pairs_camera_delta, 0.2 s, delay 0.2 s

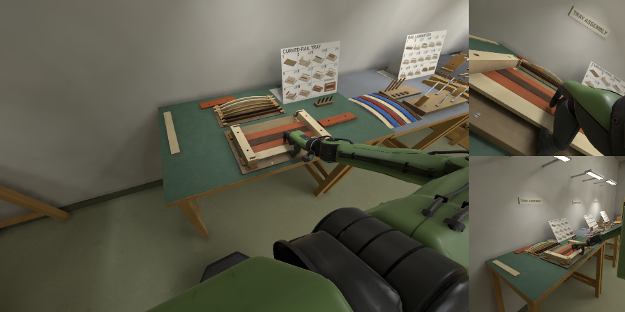R 247 -42 739, -20 35 92, -31 -91 28, 29, tips 16 16 107, 16 77 107, 6 43 74, -10 40 66. Base. Head -23 52. Camera 577, 0 -62 -78

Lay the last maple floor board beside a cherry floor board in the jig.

position x=+1 y=+2 z=-1 rotation rx=-0.8 ry=+0.6 rz=-0.5 grip=+1 index index_x=+0 index_y=-1 index_z=+0 middle middle_x=+0 middle_y=+0 middle_z=-1 ring ring_x=+0 ring_y=+0 ring_z=-1 | base forward=+0 left=+0 turn_left=+0.0
